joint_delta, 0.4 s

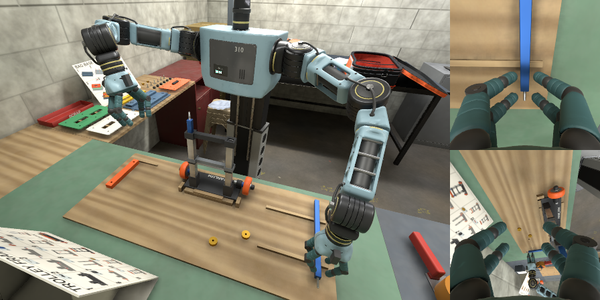R joints 106 46 -99 98 113 -76 -127, 494 -123 340, 2 34 -94, -100 6 0, 51, tips 19 -34 131, 19 34 131, -19 34 131, -19 -33 131. L joints 77 62 -110 63 -80 59 100, 480 500 62, 0 -1 -100, -20 98 0, 22, tips 18 19 131, 19 -19 131, -19 -19 131, -19 19 131. Torso joints 810. Base. Camera 876 408 652, -71 -39 -58, -50 86 3

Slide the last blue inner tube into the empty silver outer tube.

R500500500500500500500501t500500500i500500500m500500500r500500500 L454462505442522468476501t500500500i500500500m500500500r500500500 B500500500
